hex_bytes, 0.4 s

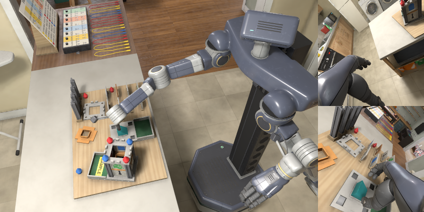R -244 1100 821, 1 100 1, -20 -1 98, 56, tips 15 11 124, 24 82 125, 6 83 126, -10 40 66, -22 40 59. L 311 940 391, 0 100 0, 92 0 38, 96, tips 15 12 123, 21 -106 124, 4 -106 125, -13 -107 122, -28 -104 102. Base. Camera 1219, -3 77 64, 100 3 0

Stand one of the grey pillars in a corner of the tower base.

8007FF7AF800800800699800800800800800800800800800800800800800800800800800800800800800000800800800800800800800800800800800800800800800800800800
